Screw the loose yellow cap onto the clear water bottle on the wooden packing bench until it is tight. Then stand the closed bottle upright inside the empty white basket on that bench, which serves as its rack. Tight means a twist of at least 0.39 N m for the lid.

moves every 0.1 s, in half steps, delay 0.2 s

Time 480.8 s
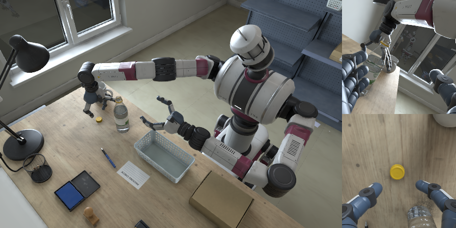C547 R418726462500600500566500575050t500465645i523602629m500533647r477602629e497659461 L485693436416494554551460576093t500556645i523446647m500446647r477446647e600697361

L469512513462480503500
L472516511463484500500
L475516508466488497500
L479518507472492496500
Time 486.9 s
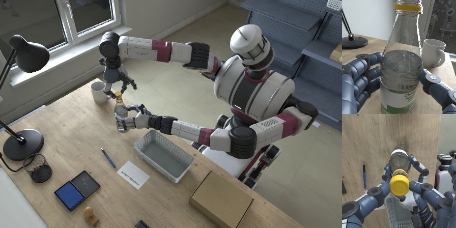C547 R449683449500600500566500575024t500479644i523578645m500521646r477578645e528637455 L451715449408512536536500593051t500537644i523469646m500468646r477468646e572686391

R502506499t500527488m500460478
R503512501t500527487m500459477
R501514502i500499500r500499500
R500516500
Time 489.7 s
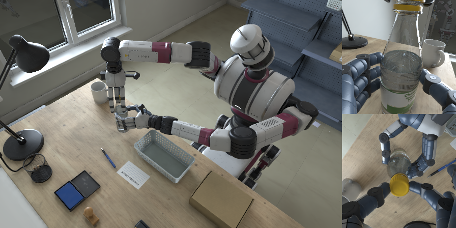C547 R450689449500600500490500400024t500479644i523577645m500521646r477577645e529637455 L451715449408512536537500593051t500536644i523469646m500468646r477468646e572687391

R500500500500612500500e500500500
R500500500500612500500e504502498
R499500498500604500500t500520492m500467485e504500500
R499498498500568500500t500507498m500488497
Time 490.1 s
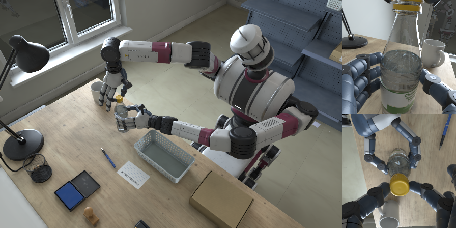C547 R450689450500600500421500438024t500479644i523577645m500521646r477577645e529637455 L451715449408512536537499593051t500536644i523469646m500468646r477468646e572686391

Rt500499500m500501500
Rt500498500m500502500
Rt500497500m500503500
Rt500497500m500504500
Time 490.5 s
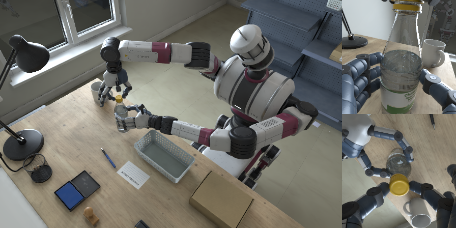C547 R449688449500600500407500464028t500477644i523577645m500523646r477577645e529637455 L451715449408512536537499593051t500536644i523469646m500468646r477468646e572686391

R500500500t500494500i500511494m500505500r500511494
Rt500493500i500514493r500514493
Ri500518490m500503500r500518490
Rt500497500i500513492r500513492
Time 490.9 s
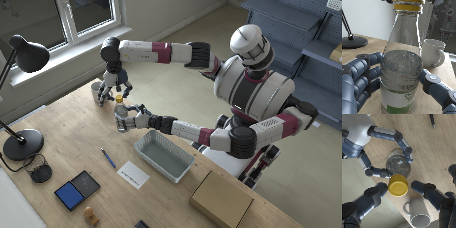C547 R449688449500600500407500464038t500472645i523585641m500527646r477584641e529637455 L451715449408512536537500593051t500536644i523469646m500468646r477468646e572686391

R502500499i500511492r500511492
R502502499500484500500t500501500i500508494r500508494
R502502499500444500500e502484514
R500500500500410500500i500503497r500503497
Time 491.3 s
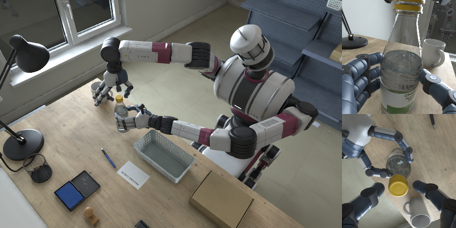C547 R450688449500600500408500460042t500469645i523599632m500529646r477599632e529637455 L451715449408512536537500593051t500536644i523469646m500468646r477468646e572686391

R501498502500396500500
R500500500500392500500
R500500500500392500500e496474532
R500500500500392500500e498484520
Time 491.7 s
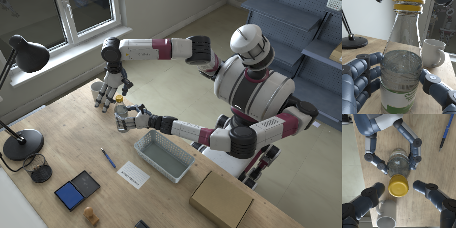C547 R450688449500600500456500410041t500470645i523602629m500529646r477602629e529632459 L451715449408512536537500593051t500536644i523469646m500468646r477468646e572686391

R500500500500392500500e502496506
R500500500500408500500t500504500m500495500e501502497
R500502500500448500500
Rt500504500
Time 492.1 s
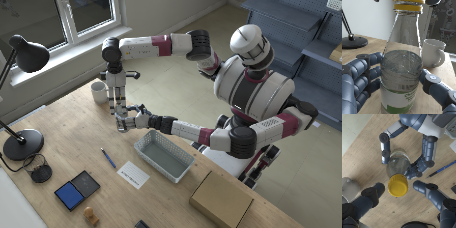C547 R450689449500600500528500404040t500470645i523602629m500528646r477602629e529630462 L451715449408512536537500593051t500536644i523469646m500468646r477468646e572686391

Rt500504500m500495500
Rt500504500m500495500
Rt500504500m500495500
R500500500t500499500m500495500
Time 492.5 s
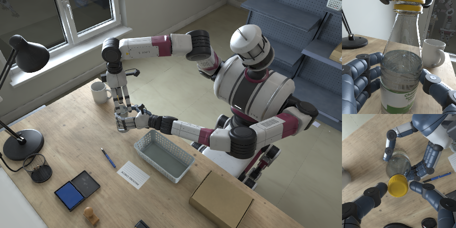C547 R450689449500600500535500406030t500474645i523602629m500522647r477602629e529630462 L451715449408512536536500593051t500536644i523469646m500468646r477468646e572686391

Rt500508498i500498502m500487496r500498502
R500502500t500519493i500496503m500472487r500496503
R500504500t500529487i500494505m500460477r500494505
R500504500500506500500t500529487i500494505m500461477r500494505
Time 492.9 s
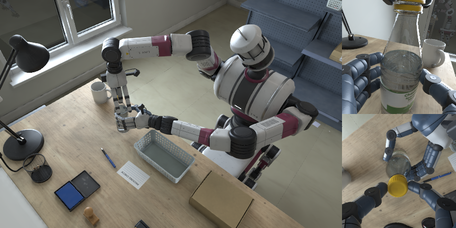C547 R450689449500600500535500406026t500475645i523601630m500519646r477601630e529630462 L451715449408512536537500593051t500536644i523469646m500468646r477468646e572686391

R500504500500522500500t500529487i500494505m500461477r500494505
R500504500500536500500i500494505r500494505
R500502500500542500500i500493504m500460477r500493504
R500502500500544500500i500493504r500493504
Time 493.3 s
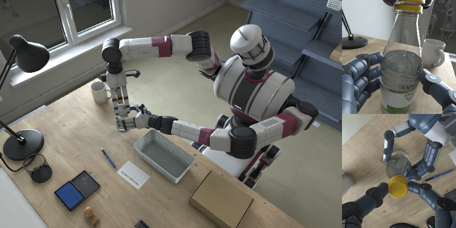C547 R450689449500600500522500402024t500477644i523594636m500519646r477594636e529631460 L451715449408512536537500593051t500536644i523469646m500468646r477468646e572686391

R500502500500544500500i500493504r500493504
R500502500500544500500i500493504r500493504
R500502500500542500500
R500502500502542499500i500493503r500493503
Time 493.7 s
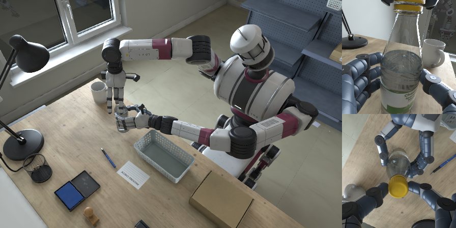C547 R450689449499600499490499400024t500477644i523586641m500519646r477586641e529634458 L451715449408512536537500593051t500536644i523469646m500468646r477468646e572686391

R500502500502542499500i500494503r500494503
R500502500500544500500
R500502500500544500500
R500502500500536500500e500504496
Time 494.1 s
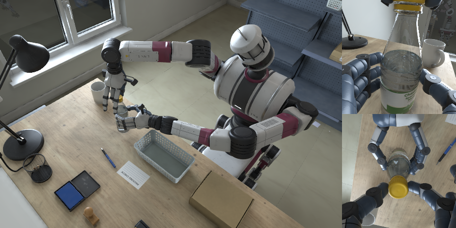C547 R450689449499600500461500408024t500477644i523579644m500519646r477579644e529636455 L451715449408512536537500593051t500536644i523469646m500468646r477468646e572686391

R500502500500520500500
hold
hold
R500502500500532500500e499502498
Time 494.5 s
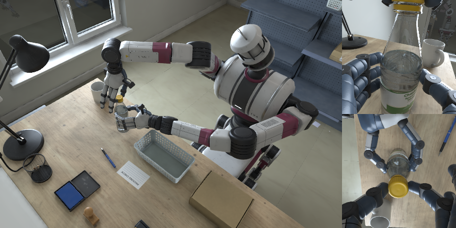C547 R450689449499600500446499416024t500477644i523578645m500519646r477578645e529636455 L451715449408512537537500593051t500536644i523469646m500468646r477467646e572687391

R500502500500560500500e498500501
R500502500500548500500
hold
hold
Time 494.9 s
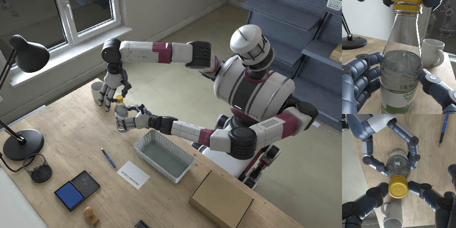C547 R450689449499600500426499432024t500477644i523578645m500519646r477578645e529636455 L451715449408512537538500593050t500536644i523469647m500468647r477467647e572687391

R500502500502504499500
hold
hold
R500500500t500514495m500478491
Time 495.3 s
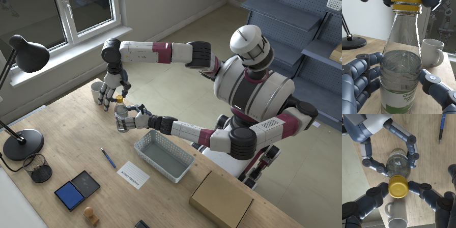C547 R450689449499600500425500433024t500477644i523578645m500519646r477578645e529637455 L451715449408512538538500593050t500536644i523469647m500468647r477467647e572687391

R500498500t500499500m500499500
Rt500498500m500501500
R501498502t500497500m500502500
R501490502t500497500m500503500
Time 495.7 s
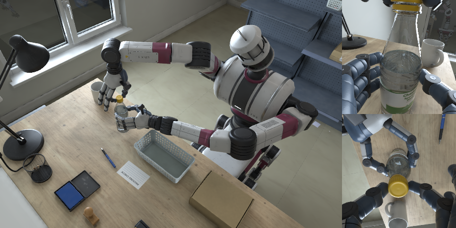C547 R450689449499600500425500434027t500476644i523578645m500521646r477578645e529637455 L451715449408512537537500593050t500536644i523469647m500468647r477467646e572687391

R501480502t500492500i500507497m500509500r500507497
R492468508t500488501i500514493m500515500r500514493 L500494500
R483458516t500490501i500514492m500513500r500514492 L500486500
R465452530i500516489m500507500r500513491 L504470498
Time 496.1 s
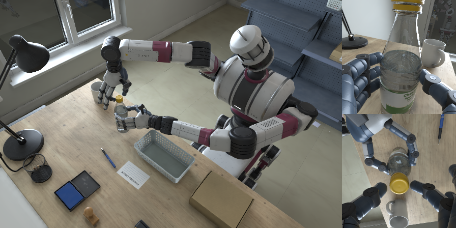C547 R449685450499600501425500434041t500470644i523584642m500529647r477584642e528636456 L451715449408512536537500593050t500536644i523469647m500468647r477467646e572686391

R449450545r500511492e438486549 L510456494
R440458553t500498500i500509493r500510492 L518440486
R441468551i500505495 L526428479
R457480537i500503497r500503497 L536428468
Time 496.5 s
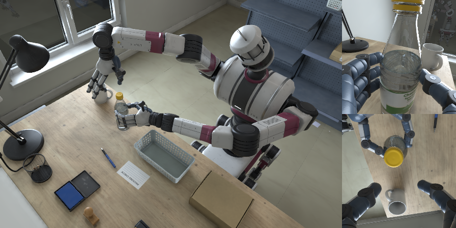C547 R440675458500600500425500434055t500463645i523599632m500536647r477600632e518634465 L453706447408512536536500593050t500536644i523469647m500468647r477467646e574678390

R473486524i500502498r500504496 L547434457
R488492512r500504496 L558446448
L567460442
L575478434
